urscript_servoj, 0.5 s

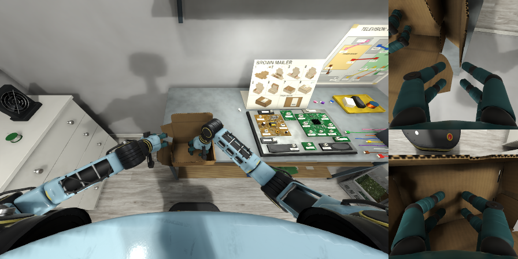R joints 21 12 -44 90 36 -86 -47, 414 -10 24, 0 28 -96, -2 96 28, 29, tips 19 -23 132, 19 23 131, -19 23 131, -19 -23 131. L joints 8 55 -46 137 7 -70 -20, 422 163 144, 67 -12 -73, 0 99 -16, 28, tips 19 23 131, 19 -21 130, -19 -21 130, -19 21 130. Torso joints 760. Base. Head 0 56. Camera 120 1 669, 56 0 -83, 0 -100 0
servoj([0.3711, 0.2168, -0.7756, 1.5794, 0.6201, -1.5012, -0.8179]) # right
rq_move(188) # right
set_thumb([0.019, -0.023, 0.132]) # right
set_index([0.019, 0.023, 0.131]) # right
set_middle([-0.019, 0.023, 0.131]) # right
set_ring([-0.019, -0.023, 0.131]) # right
servoj([0.1470, 0.9571, -0.8007, 2.3914, 0.1264, -1.2162, -0.3438]) # left
rq_move(192) # left
set_thumb([0.019, 0.023, 0.131]) # left
set_index([0.019, -0.021, 0.130]) # left
set_middle([-0.019, -0.021, 0.130]) # left
set_ring([-0.019, 0.021, 0.130]) # left
set_torso([0.760])
set_base([0.000, 0.000, 0.0000])
set_head([-0.0023, 0.9799])

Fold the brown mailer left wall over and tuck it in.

servoj([0.3631, 0.2189, -0.7750, 1.5638, 0.6200, -1.4737, -0.8313]) # right
rq_move(167) # right
set_thumb([0.018, -0.032, 0.133]) # right
set_ring([-0.019, -0.031, 0.133]) # right
servoj([0.0746, 1.3843, -0.7002, 2.1780, 0.9889, -0.4052, -0.5472]) # left
rq_move(184) # left
set_thumb([0.019, 0.024, 0.131]) # left
set_index([0.019, -0.024, 0.130]) # left
set_middle([-0.019, -0.024, 0.130]) # left
set_ring([-0.019, 0.025, 0.131]) # left
set_base([0.000, 0.000, -0.0005])
set_head([-0.0051, 0.9789])
